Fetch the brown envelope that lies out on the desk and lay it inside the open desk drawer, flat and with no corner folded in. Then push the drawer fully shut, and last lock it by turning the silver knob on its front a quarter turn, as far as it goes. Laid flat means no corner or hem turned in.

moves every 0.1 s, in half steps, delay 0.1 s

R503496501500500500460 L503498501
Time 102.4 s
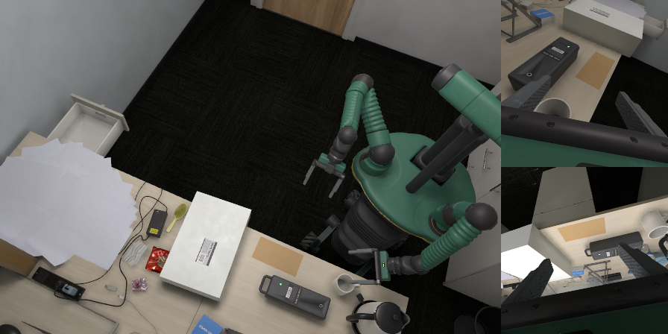C564 R589877407468578446589505455110e639833515 L623902331415552507507498600110e706797351

R496508491502494506460
R487524477506482513460
R476544460511470524460
R465558446514460532460
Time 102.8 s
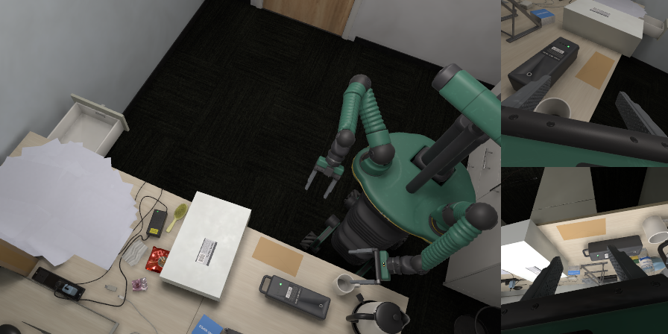C564 R587881403468578446592512463068e636833514 L623902331415552507507498600110e706797351

R461568440514452536460
R459570438515450538460
R459570438516450540467
R458570436515450541500
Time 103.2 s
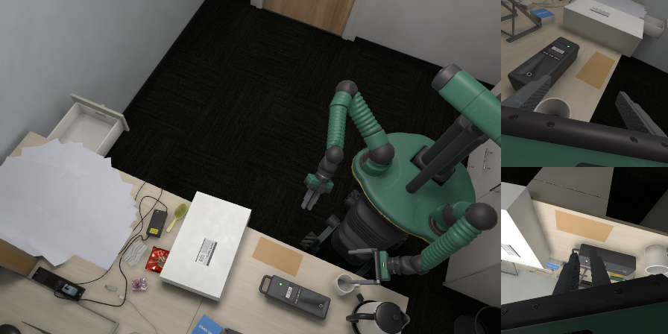C564 R578896391468576443592538498011e621834506 L623902331415552507507498600110e706797351

R460572435515450541500
R460572435516450540500
R458570436516450540500
R458570436516450540500e439542437
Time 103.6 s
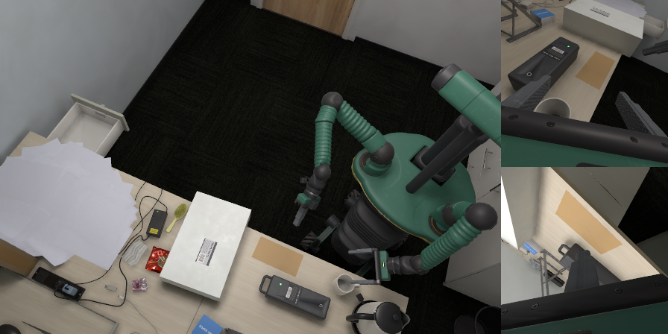C564 R569912377469573439572560535000e605839494 L623902331415552507507498600110e706797351

R458572436515452538500e444544434
R460572435514454536500
R463566436511464531500
R468558440506478520500
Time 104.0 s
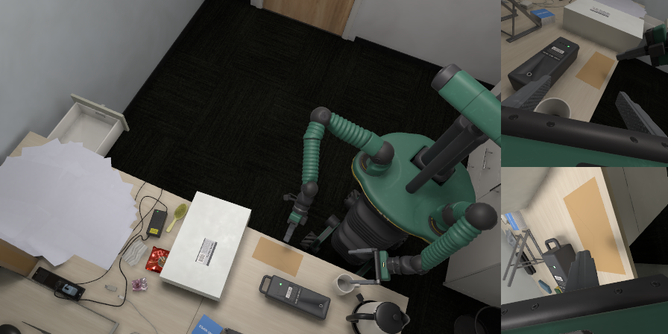C564 R560928363471572437538569561000e593846479 L623902331415552507507498600110e706797351

R471552440504490509500
R473548441
R478542445e480548441
R483532456e486544454
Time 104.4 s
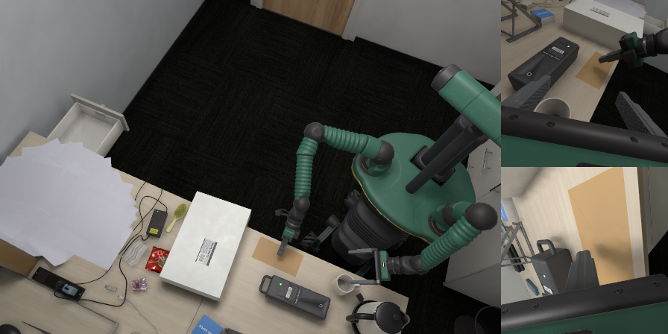C564 R554940351472572436529570565000e587855464 L623902331415552507507498600110e706797351

R489518472 L503496501
R495504489
hold
hold
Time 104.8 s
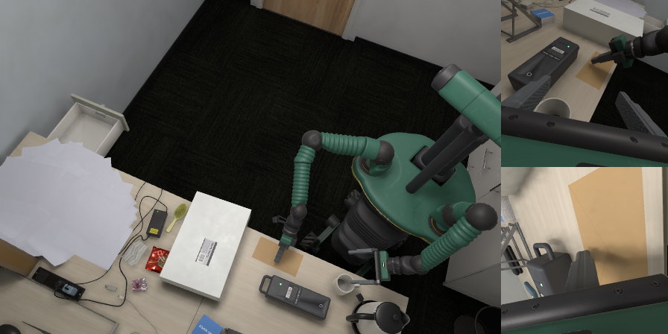C564 R551944346471572436530570565000e585860458 L623902331415552507507498600110e706797351

hold
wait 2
R504494499
hold
R503494501
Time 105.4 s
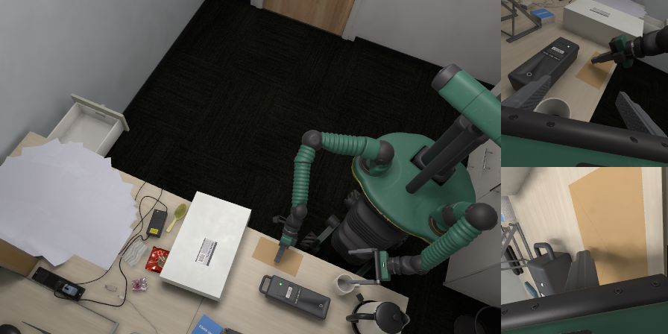C564 R552943346471571436530570565000e585860458 L623902331415552507507498600110e706797351

hold
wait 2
R503502501
R503506501
R502508499
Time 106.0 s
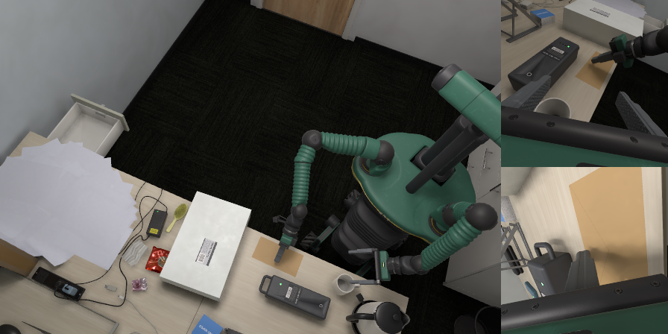C564 R552943346471571436530570565000e585860458 L623902331415552507507498600110e706797351

R502508499
R503510501
R503510501
R503508501
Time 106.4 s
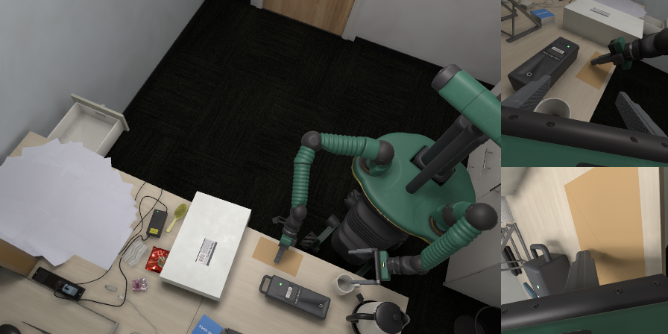C564 R552946346471571436530570565000e585862458 L623902331415552507507498600110e706797351

R503508501
R501508502
R501510502
R502496499
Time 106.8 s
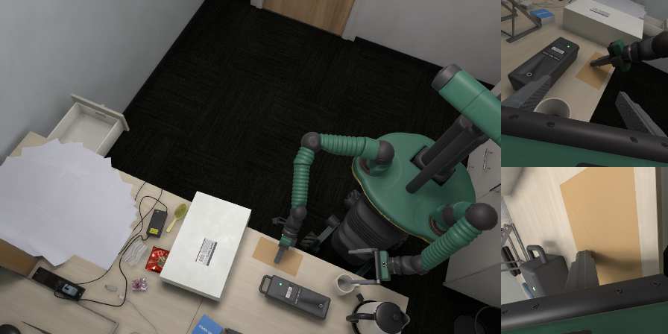C564 R552948346471571436529570565000e585864458 L623902331415552507507498600110e706797351

hold
hold
hold
hold
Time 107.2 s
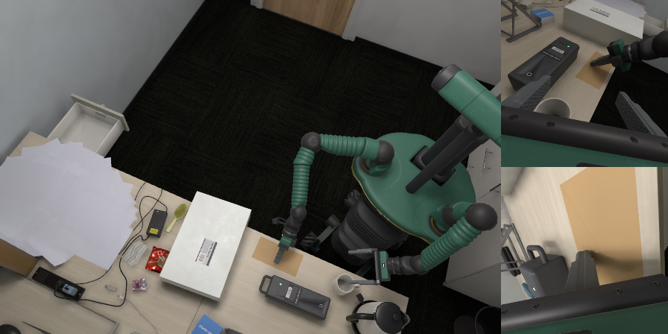C564 R552948345471571436530570565000e585864458 L622902331415552507507498600110e706797351

hold
R501500502
R502500503
R509500518500498500500
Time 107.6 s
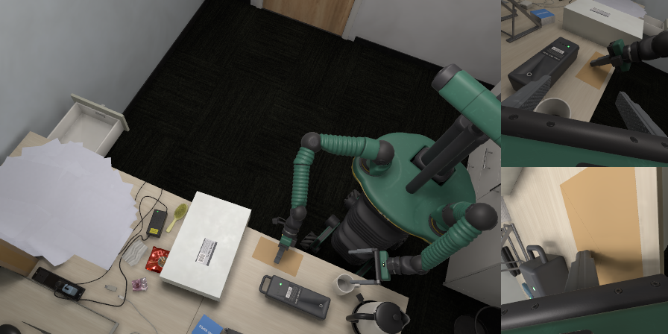C564 R552948345471571436530570565000e585864458 L623902331415552507507498600110e706797351

R516500532
R522500545
R524502551
R525500548500498500500
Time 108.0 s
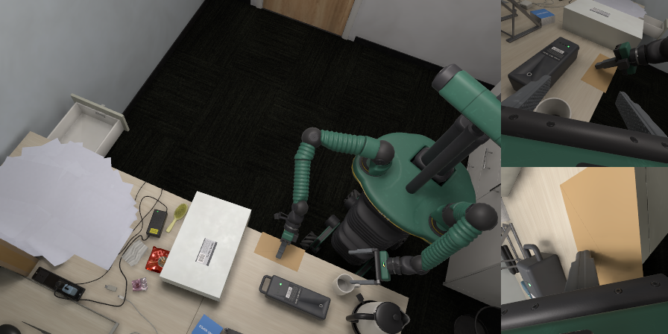C564 R555948352471571436529570565000e586864464 L623902331415552507507498600110e706797351

R522498541
R514480525e508480523
R508462509e504464507
R504466502e502470499
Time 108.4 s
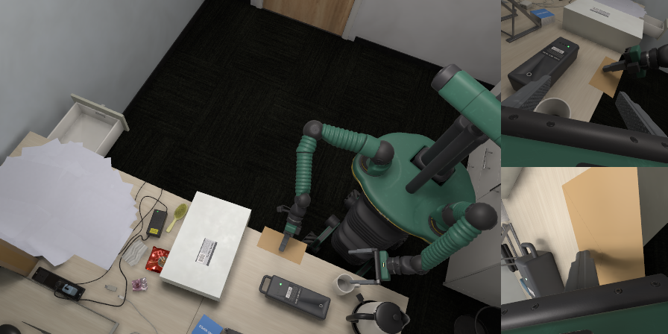C564 R558946359472571435528571565000e588863472 L623902331415552507507498600110e706797351

Re501486497
hold
hold
R509494518492500503540
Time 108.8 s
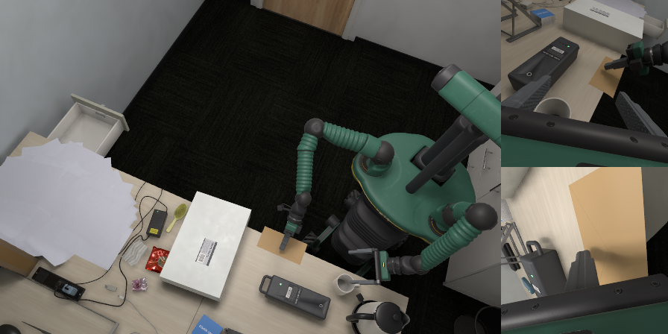C564 R558943360472571435528570565000e589859472 L623902331415552507507498600110e706797351

R518492538482500509540
R526490557473500513540
R529486567467500515532
R531484573462500515500
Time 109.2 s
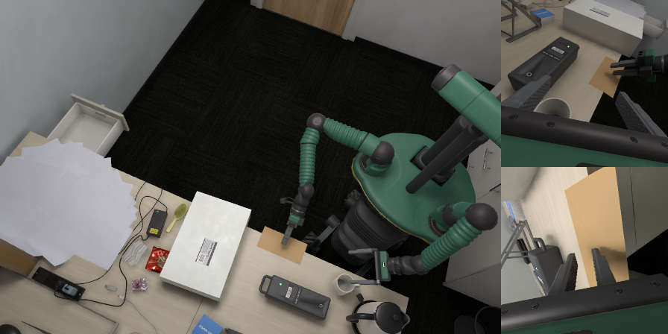C564 R561942368468559426524580555033e595870487 L623902331415552507507498600110e706797351

R531488568462500515500
R523508550463500517500
R515528526463500517500
R505540504469500515500
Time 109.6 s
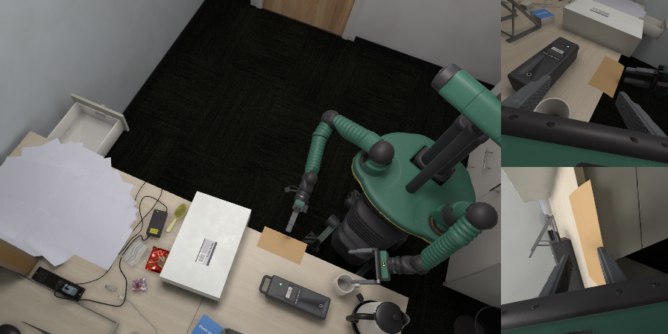C564 R566942381462534414514594531044e619893508 L623902331415552507507498600110e706797351

R498538489476500511500
R491522472486500507500
R486504461
R484498458500500500500
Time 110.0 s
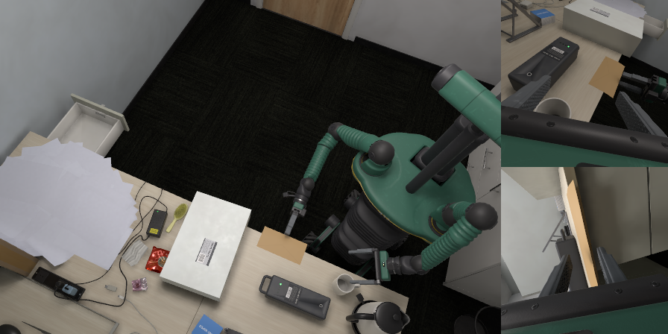C564 R565949377460517410507599516044e631913504 L623902331415552507507498600110e706797351

R487496466
R492496481
hold
hold
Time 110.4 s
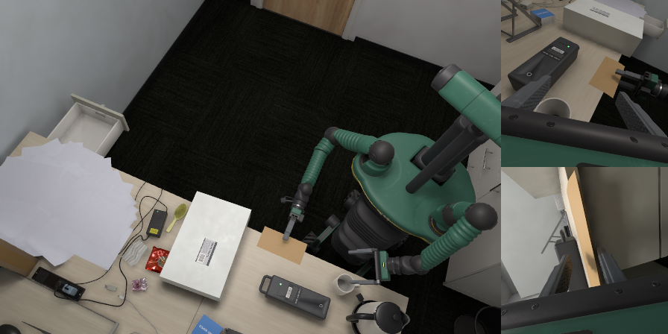C564 R562949372461518410507598516044e627915498 L623902331415552507507498600110e706797351

hold
R502496499500500500460
R502496499500500500460
R501496502500500500464
hold
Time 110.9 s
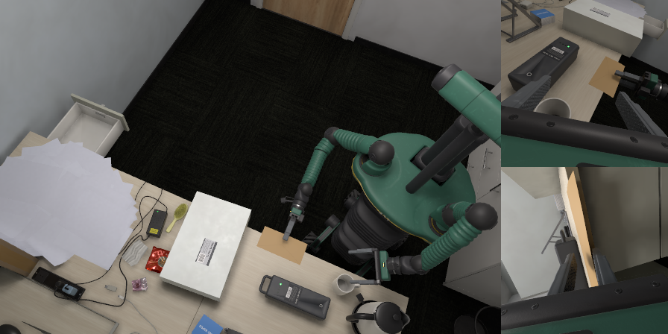C564 R562949371461518410507598516021e626915498 L623902331415552507507498600110e706797351

hold
hold
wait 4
R505486504502500499500
R506466513508500497500
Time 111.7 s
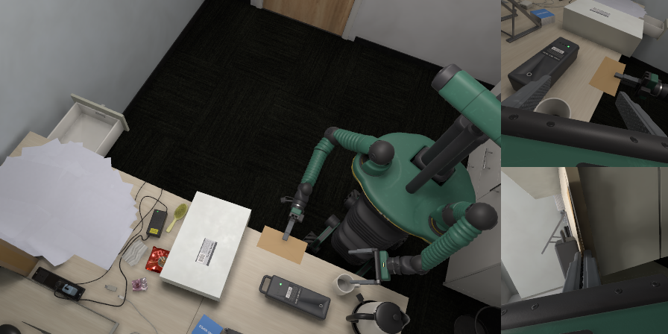C564 R562949372461518410507598516001e626915499 L623902331415552507507498600110e706797351

R506450527513500494500
R506444542517500493500
R498448563521500491500
R487456585524498489500
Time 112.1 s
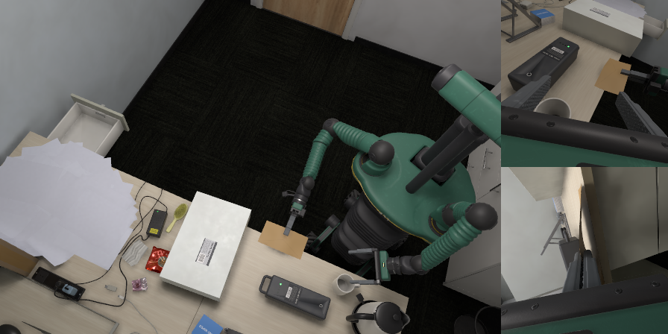C564 R563940377461527412511596524001e622902506 L623902331415552507507498600110e706797351

R479464600526498488500
R475468607526498488500
R474468610526498488500
R474468613527498490500
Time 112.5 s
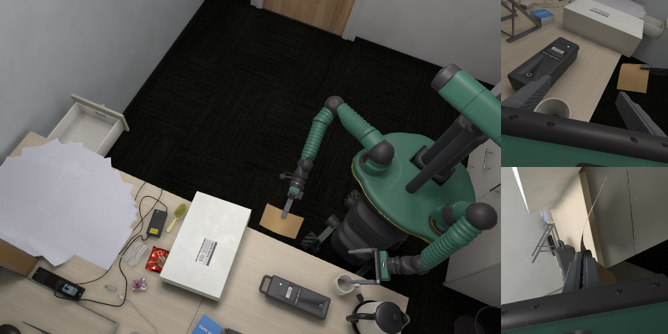C564 R559933397465545418518589541001e618866513 L623902331415552507507498600110e706797351

R474468610527500490500e508334450
R475468605524500489500e507358438
R478472586521498491500e507396441
R484480563516498495500
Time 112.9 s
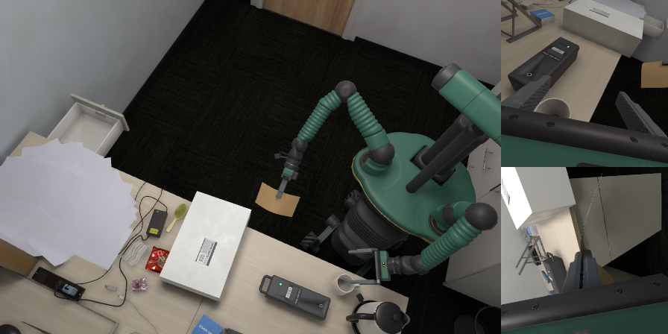C564 R553927420469562428525579557001e620831505 L623902331415552507507498600110e706797351

R492486539509500496500
R498492518
R501496504502500499500
hold
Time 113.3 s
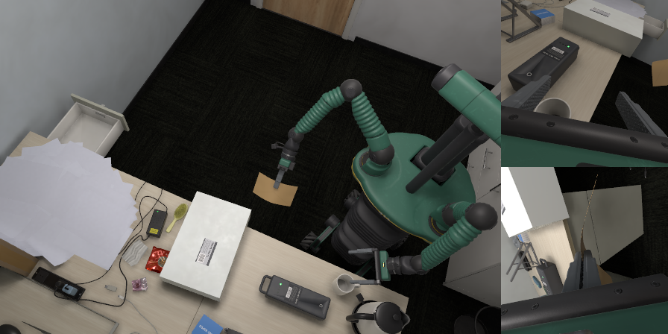C564 R551924429471568432527573562001e621823498 L623902331415552507507498600110e706797351

hold
hold
hold
hold
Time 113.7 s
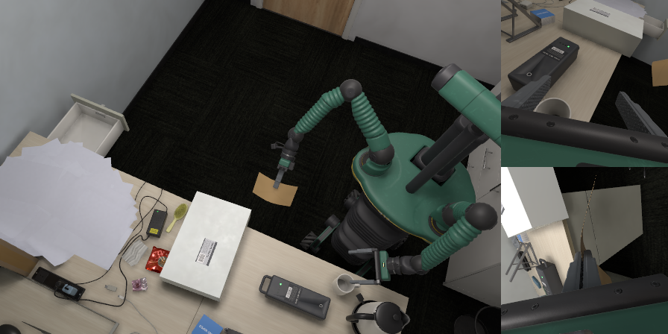C564 R551924429472568433527573563001e621823498 L623902331415552507507498600110e706797351

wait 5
B501498500
B502494500
B504490500
B506486500
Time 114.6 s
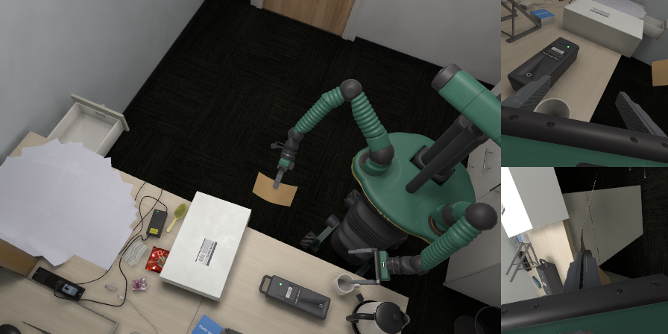C564 R550924429471568433527573563001e620823499 L622902331415552507507498600110e705797352

B508482500
B510478500
B511474499
B513470499
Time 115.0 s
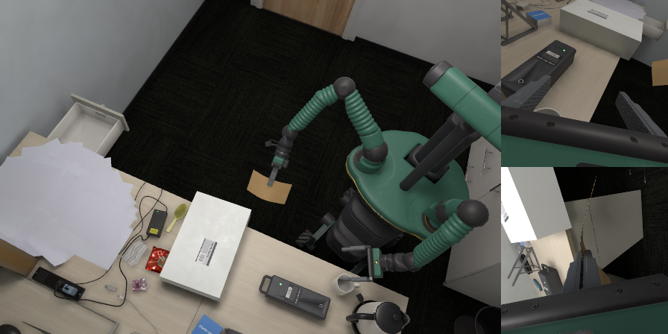C564 R542924433471568433527573563001e612823502 L614902334415552507507498600110e697797355

B515467500
B516464500
B517460499
B519457499
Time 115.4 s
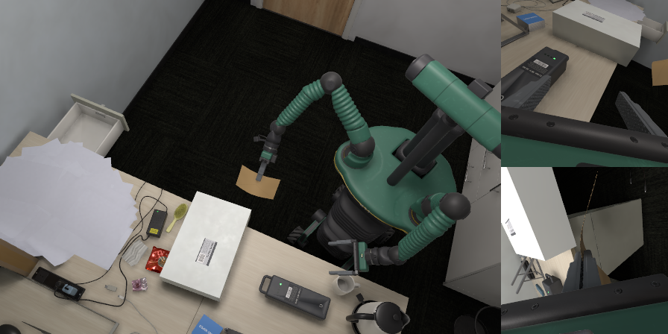C564 R528924439471568433527573563001e598823508 L600902341415552507507498600110e683797361

B520454500
B521450500
R501498502 B523447499
B524445499
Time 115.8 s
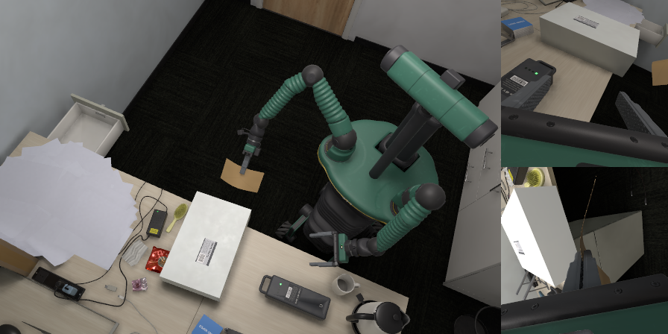C564 R508924448471568433527573563001e578823517 L579902350415552508508498600110e662797370

B525443499
B525441499
B526439499
B527437500
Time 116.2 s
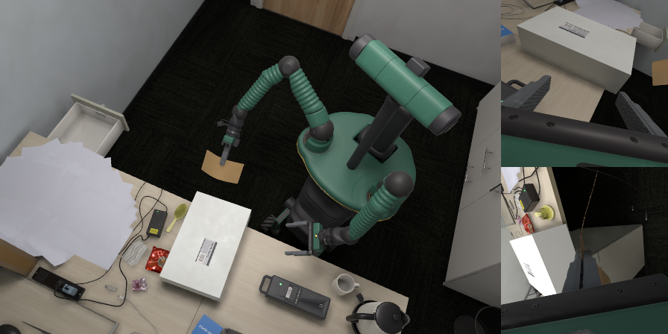C564 R483924460471568433527573562001e553823529 L554902361415552508508498600110e637797381

B528436500
B529435499
B529433499
B529432499
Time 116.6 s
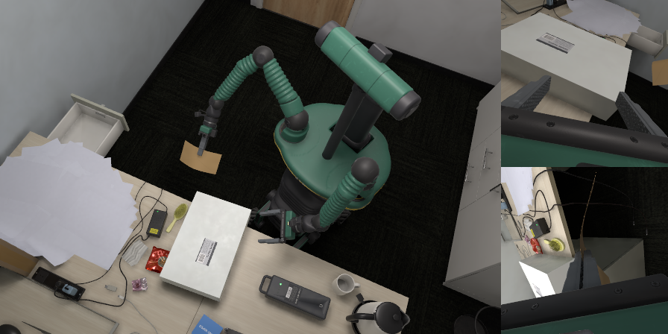C564 R455924473471568433527573562001e525823541 L526902374415552508508498600110e609797393

B530432499
B530432499
B530431499
B529431499
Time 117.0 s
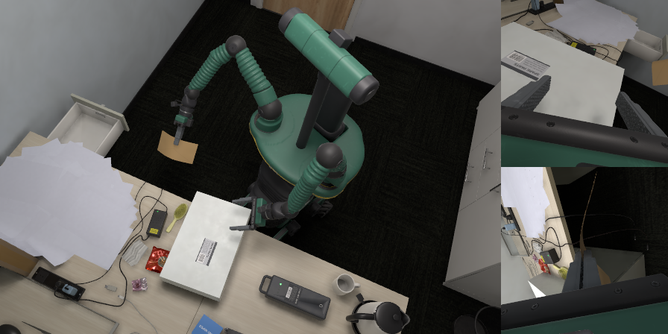C564 R424924486471568433528573562001e495823555 L495902387415552508508498600110e579797407

B529432499
B529433499
B529434499
B528435499
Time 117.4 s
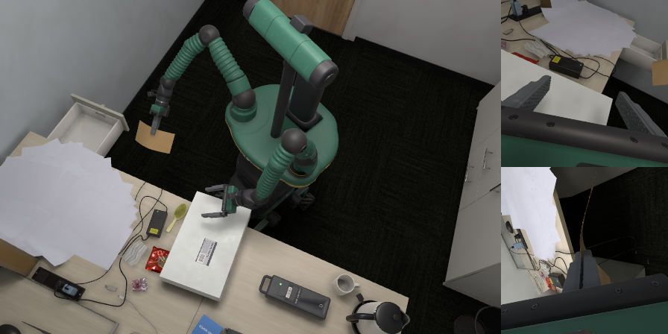C564 R395924501471568433528573562001e466823568 L465902401415552508509498600110e549797420

B528436499
B527438500
B526440500
B525442499
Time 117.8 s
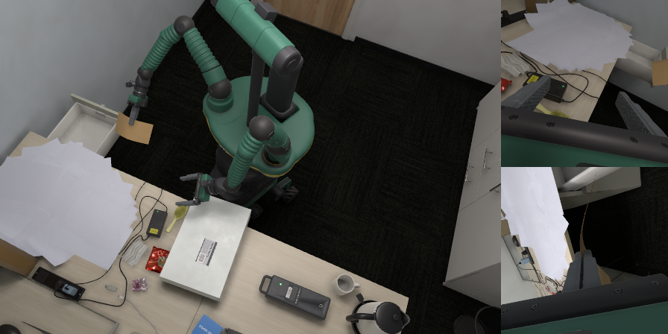C564 R366924513471568433528573562001e438822581 L437902414415552509509498600110e520797433

B525444499
B524446499
B522449499
B520452500
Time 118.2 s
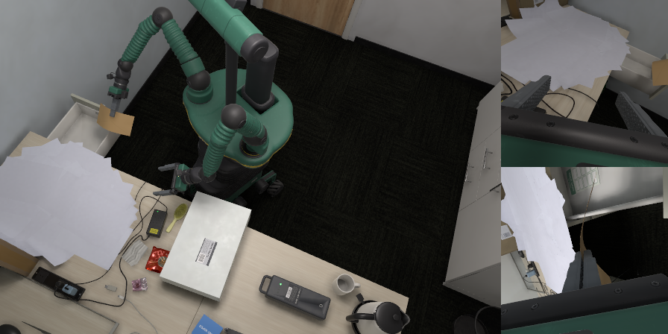C564 R342924525470568433528573562001e413822592 L412902425415552509509498600110e495797444

B519455500
B518458499
B517462499
B516465500
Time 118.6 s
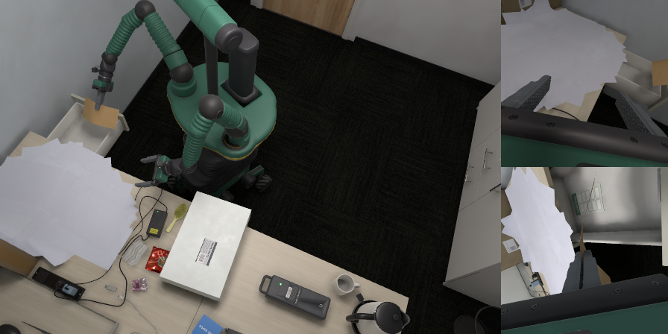C564 R322924534470568433528573562001e394822602 L392902435415552509509498600110e475797453

B514468500
B512472500
B510476499
B509480499
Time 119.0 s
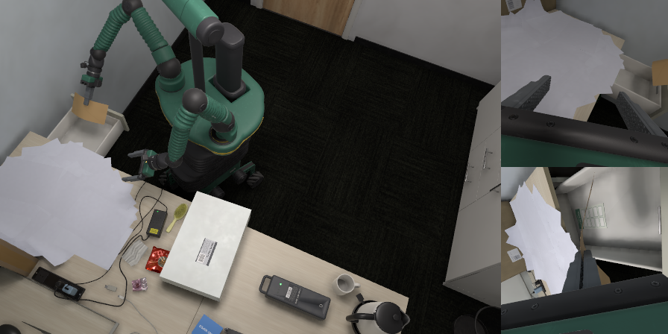C564 R307925541470568433528573562001e380822608 L377902441415552509509498600110e461797459

B507484500
B505488500
B503492500
B502496500
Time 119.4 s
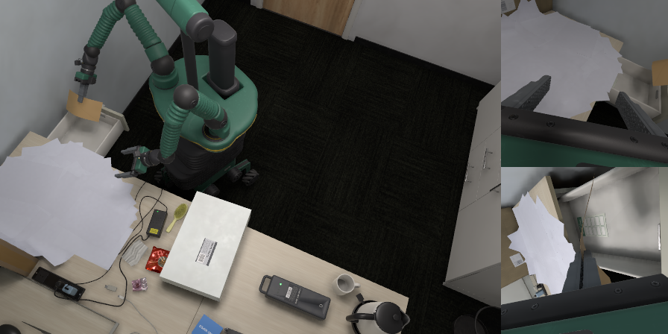C564 R300925544470568433528573562001e372822612 L370902445415552509509498600110e454797463

hold
hold
hold
hold
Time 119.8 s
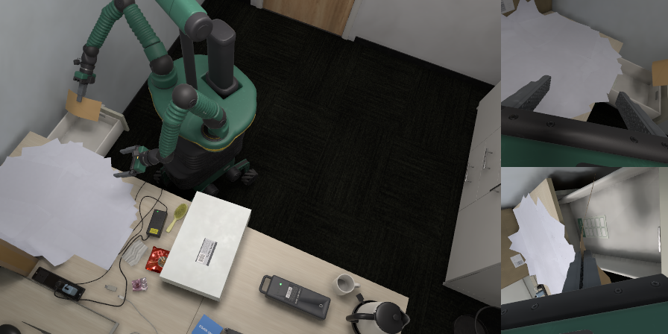C564 R299924545470568433528573562001e371822612 L369902445415552509509498600110e453797463

hold
hold
R498512487502500499500
R493530471504500499500
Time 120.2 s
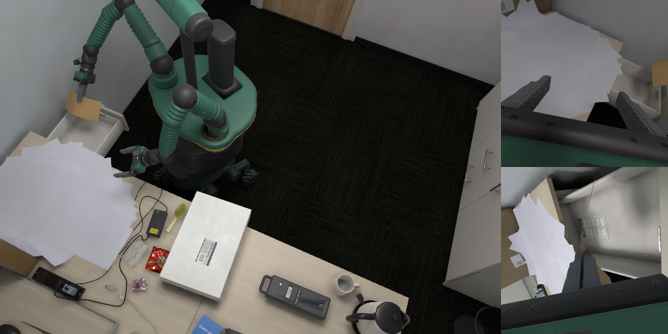C564 R299924545470568433528573562001e371823612 L369902445415552509509498600110e453797463

R486550457506500498500
R482562447508500497500
R482570443508500497500
R482572443507500500500
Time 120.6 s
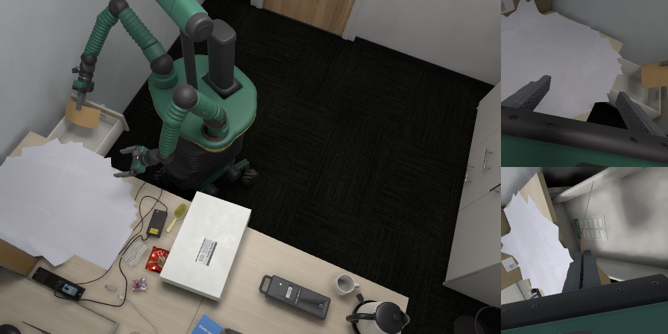C564 R297935536472571435529571564001e362829609 L369902445415552509509498600110e453797463

R483574449504500499500
R485574455
R485576459
R485576462501500502500
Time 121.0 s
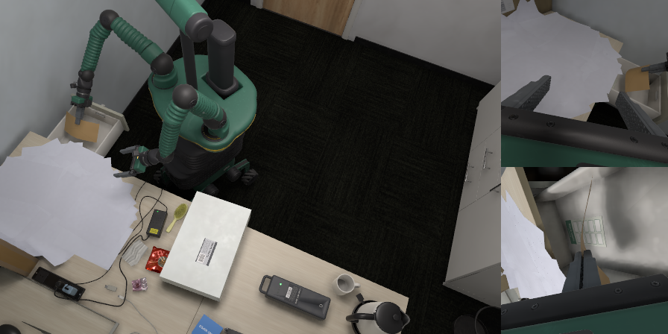C564 R292951525473573437530568567001e350843603 L369902445415552509509498600110e453797463

R485574467
R487568470
R493558478
R498550489
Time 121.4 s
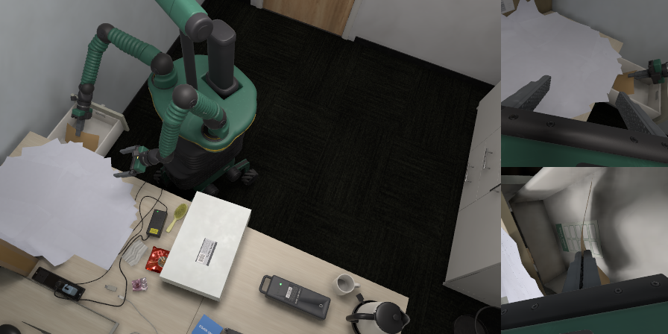C564 R289968518473573437529568567001e343859599 L369902445415552509509498600110e453797463

R499546496
R500544500
R503540501
R503532501
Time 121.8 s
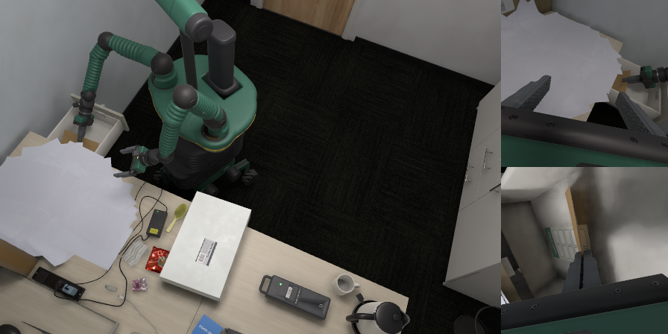C564 R288979516473573437529568567001e342870597 L369902445415552509509498600110e453797463

R503518501
hold
hold
hold
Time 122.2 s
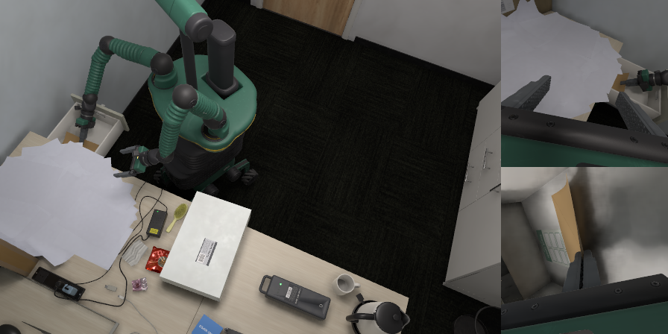C564 R289984516472573437529568567001e342875597 L369902445415552509509498600110e453797463

R502496499500500500524
hold
hold
hold
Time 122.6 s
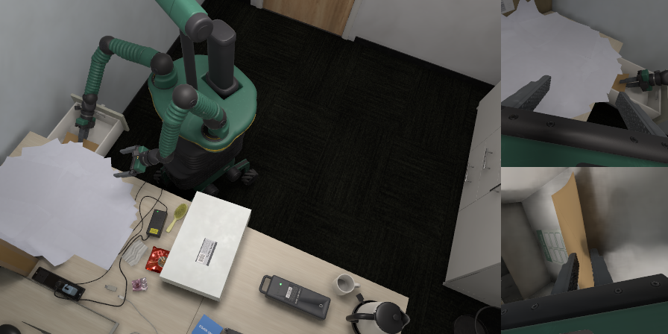C564 R288984516473573437529568567025e342875597 L369902445415552509509498600110e453797463

R504488507
R508474516
R513464523
R513458527
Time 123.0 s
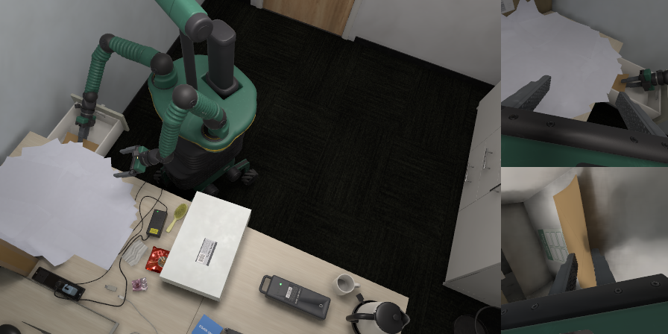C564 R289981518472573438529568567025e343873598 L369902445415552509509498600110e453797463

R514448529
R515432531502500499500
R517420534
R520412537
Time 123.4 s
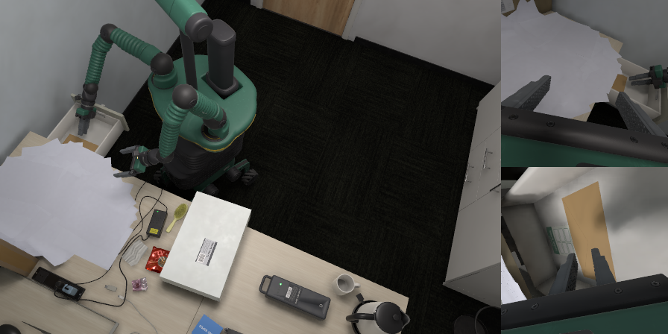C564 R292969524472574438530568567025e346862604 L369902445415552509509498600110e453797463

R521412539
R523416542
R520430537
R514448529
